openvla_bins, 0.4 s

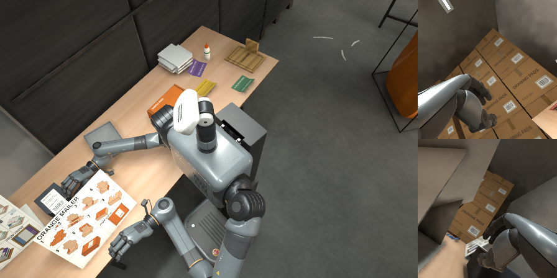R -648 258 1335, -49 87 10, -34 -9 -94, 31, tips 17 22 124, 26 70 125, 6 70 125, -15 71 121. L -327 405 1014, -56 82 12, 38 13 92, 31, tips 17 -23 124, 26 -71 125, 6 -70 125, -15 -71 121. Base. Camera 2237, -4 -51 -86

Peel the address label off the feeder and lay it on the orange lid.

123 135 125 126 127 129 83 128 128 128 128 128 128 128 128 128 128 128 128 128 128 128 128 128 128 82 128 128 128 128 128 128 128 128 128 128 128 128 128 128 128
